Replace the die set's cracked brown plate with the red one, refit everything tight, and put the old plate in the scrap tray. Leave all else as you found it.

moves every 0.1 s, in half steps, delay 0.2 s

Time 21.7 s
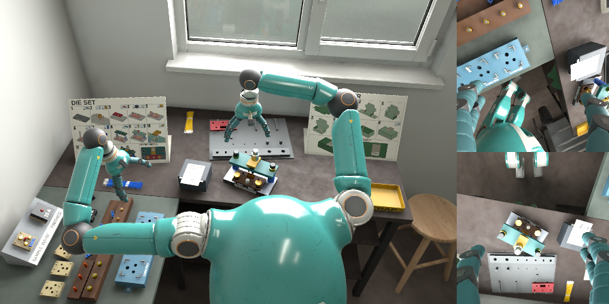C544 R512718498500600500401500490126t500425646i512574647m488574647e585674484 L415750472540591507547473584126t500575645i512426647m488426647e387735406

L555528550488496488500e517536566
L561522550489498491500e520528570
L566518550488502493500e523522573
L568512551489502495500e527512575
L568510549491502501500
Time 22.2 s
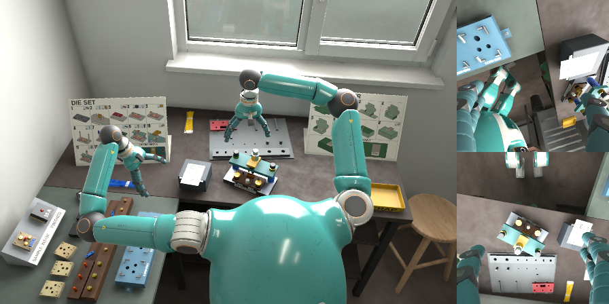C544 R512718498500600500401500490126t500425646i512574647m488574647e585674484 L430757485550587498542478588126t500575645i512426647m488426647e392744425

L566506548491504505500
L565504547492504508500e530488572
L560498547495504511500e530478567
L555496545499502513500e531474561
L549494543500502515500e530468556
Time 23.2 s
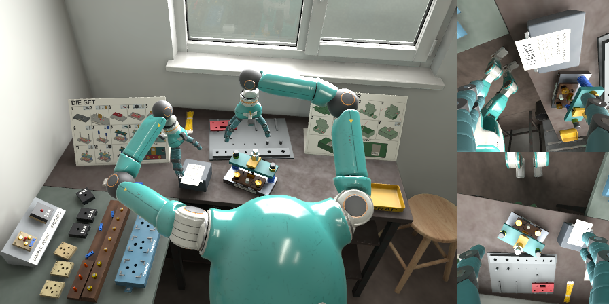C544 R512718498500600500401500490126t500425646i512574647m488574647e585674484 L460758509531594488548495588126t500575645i512426647m488426647e409732458

L520488530506498518500e526462531
L519486528506498518500e524462525
L516486524506498516500e520462519
L512486523506498516500e519464517
L507486520507498514500e516468513
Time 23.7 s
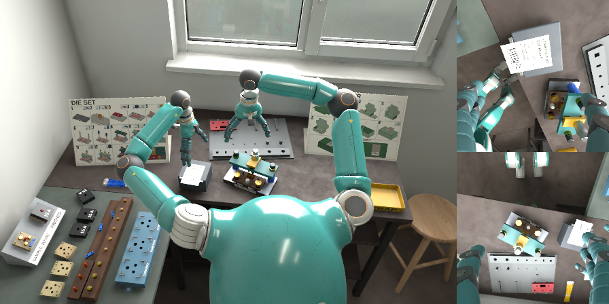C544 R512718498500600500401500490126t500425646i512574647m488574647e585674484 L466754518516598492548499588126t500575645i512426647m488426647e415722466

L506486518506498511500e518474514
L504488515506498511500e515476511
L503490512504498511500e512480507
L504492511503498508500e507484503
L503492508e506486502
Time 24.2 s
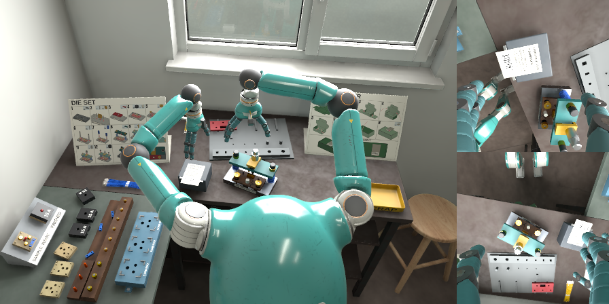C544 R512718498500600500401500490126t500425646i512574647m488574647e585674484 L467751523504600498546500589126t500575645i512426647m488426647e420715469

L500496504503500503500
hold
L500500500
hold
hold
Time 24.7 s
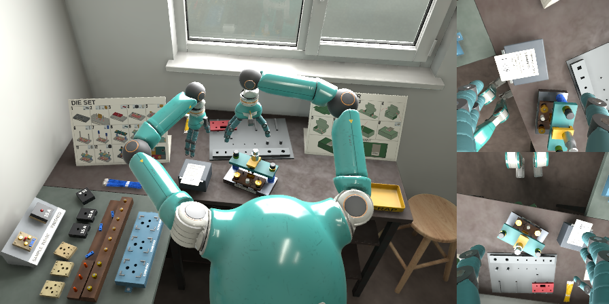C544 R512718498499600500401500490126t500425646i512574647m488574647e585674484 L467749524500600500545500589126t500575645i512426647m488426647e420713470

R511510500500494500500t500507500i500494500m500494500 L514502502t500493500i500507500m500507500e508490506
R524524499500486500500t500512500i500488500m500488500 L533504505t500488500i500512500m500512500e518478510
R542544498500476500500t500511500i500489500m500489500 L557504509t500489500i500511500m500511500e533470519
R556558496500468500500t500509499i500490499m500490499 L577506513t500491500i500511500m500511500e547478527
R567570496498462499500t500507500i500490500m500490500 L591510515t500493500i500511500m500511500
R571572498498460499500t500505500i500496500m500496500 L598508516t500494500i500509500m500509500
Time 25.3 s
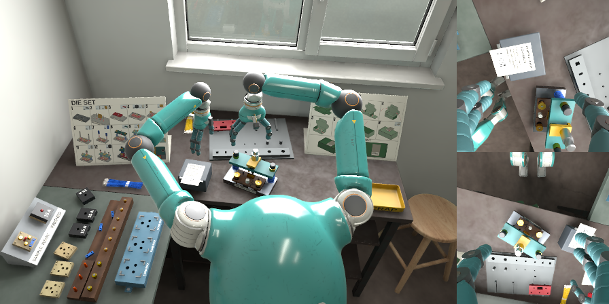C544 R519724498500600500403500477107t500437646i512562647m488562647e594678486 L476750526500600500546500589108t500563646i512438647m488438647e427708473

R571572498500460500500t500504500i500500499m500500499e575542502 L598510516500498500500t500494500i500504500m500504500
R571574496500458500500t500508501i500490500m500490500e574538495 L598512516t500499500i500500499m500500499
R571574496500458500500t500499500i500497500m500497500e571540491 L590518513t500491501i500511500m500511500
R573574497498460499500t500503500i500495500m500495500e571540487 L582522511t500500499i500501500m500501500
R572574498498460499500t500499499i500503500m500503500 L561520511t500494499i500505500m500505500
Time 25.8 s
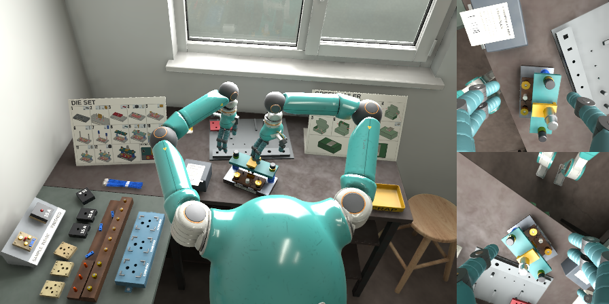C544 R538744497500600500418500442088t500447646i512551647m488551647e614690487 L502753530500600500545500589090t500555646i512448647m488448647e448709482

R571574498500460500500 L539514506t500501499i500496500m500496500
R565568495500460500500 L518506503
R561562495500464500500i500501500m500501500
R545548497500474500500
R531532498500482500500
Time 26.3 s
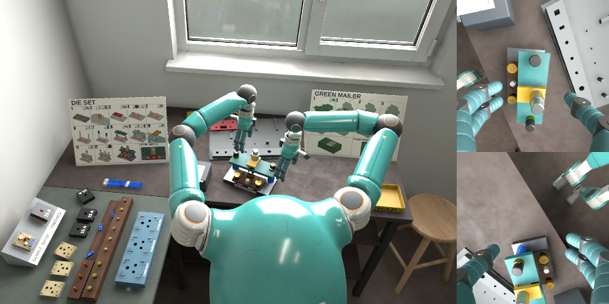C544 R556764497500600500445500417090t500446645i512553647m488553647e631700481 L514757532500600500545500589085t500552645i512450647m488450647e457710484

R515516500
hold
hold
hold
L509512495
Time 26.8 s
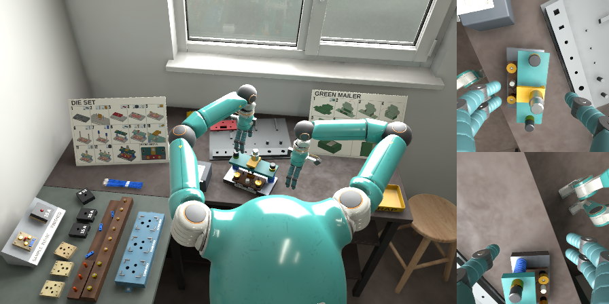C544 R562770496500600500454500411090t500446645i512553647m488553647e634702479 L514757532500600500545500589086t500552645i512449647m488449647e457710484

L519526491
L533544484
L542558479500502500500
L537574479
L526578485
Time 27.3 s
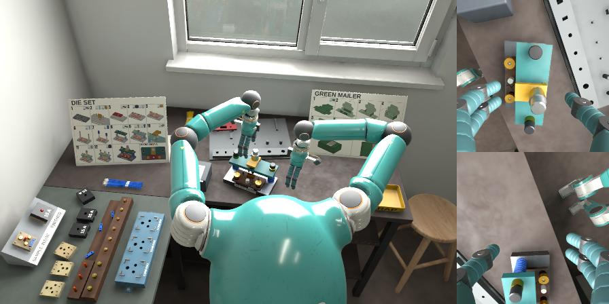C544 R562770496500600500454500411090t500446645i512553647m488553647e634702479 L520766528500600500545500589086t500552645i512449647m488449647e459715485

L515568491
L505552498500500500500
R500500500500498500500 L500540500
L500530500
L500518500
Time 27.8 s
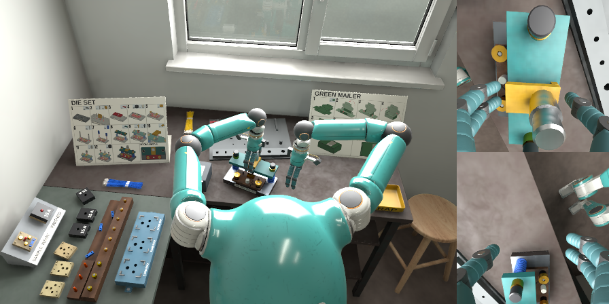C544 R562769496500600500455500411090t500446645i512553647m488553647e634702479 L524782526500600500546500589086t500552645i512449647m488449647e461723485

hold
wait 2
Lt500493500i500504500m500504500
hold
Li500505500m500505500
Lt500499500i500505500m500505500
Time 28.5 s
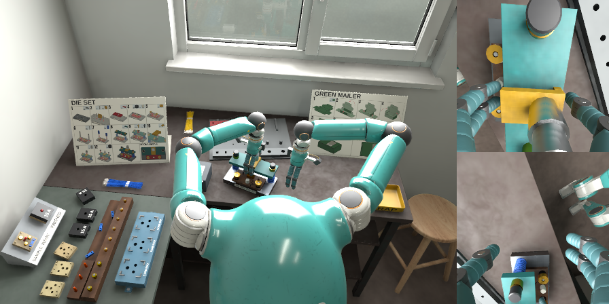C544 R562770496500600500455500411090t500446645i512553647m488553647e634702479 L524784526500600500546500589081t500549645i512451647m488451647e461724485

Li500505500m500505500
Lt500499500i500505500m500505500
Lt500497500i500505500m500505500
Li500500499m500500499
L499500502t500495500i500499500m500499500
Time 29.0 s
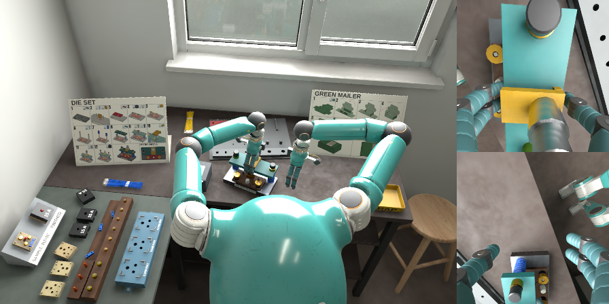C544 R562770496500600500455500411090t500446645i512553647m488553647e634702479 L524784526500600500546500589072t500546645i512457647m488457647e461724485

Lt500492500i500507500m500507500
Lt500474495i500522497m500522497
Lt500458486i500536491m500536491
Lt500454482i500539489m500539489
Lt500452481i500540489m500540489
Lt500453481
Li500540488
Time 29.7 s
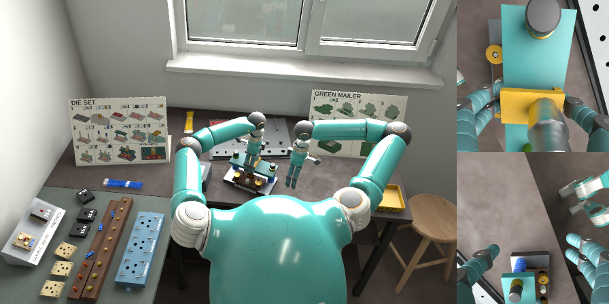C544 R562770497500600500455500411090t500446645i512553647m488553647e634702479 L524784526500600500546500589065t500541645i512459646m488459646e461724485

hold
L500494500
L500486500
L500476500
L500466500
L501460498
L501452498
L500438500500502500500
L500434500
